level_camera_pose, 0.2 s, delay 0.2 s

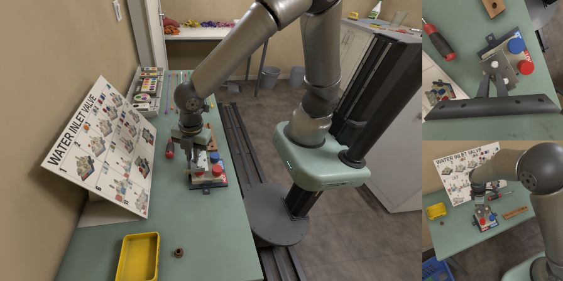R -48 467 431, 0 100 0, 94 0 -33, 14. Base. Camera 1379, 2 67 74, 100 -3 0
R488617358500600500594500467014 B500500500

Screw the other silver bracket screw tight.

R488617358500600500584500554014
